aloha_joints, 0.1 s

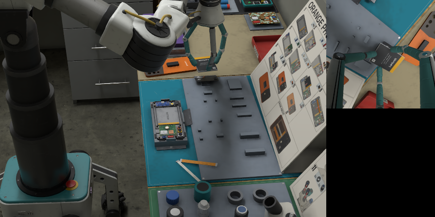R joints 63 23 -80 103 64 -94 -21, 531 0 67, 1 0 -100, -15 99 0, 45, tips 0 -18 197, 31 15 199, -31 14 199. Torso joints 391. Base. Camera 343 -1325 958, 3 78 -62, 100 -5 0
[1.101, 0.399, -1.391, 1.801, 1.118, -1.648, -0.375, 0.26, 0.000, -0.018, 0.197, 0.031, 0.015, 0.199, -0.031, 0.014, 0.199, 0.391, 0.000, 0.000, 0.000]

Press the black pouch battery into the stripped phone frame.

[1.025, 0.448, -1.319, 1.881, 1.077, -1.709, 0.104, 0.17, 0.000, -0.014, 0.196, 0.018, 0.010, 0.197, -0.017, 0.009, 0.196, 0.391, 0.000, 0.000, 0.000]
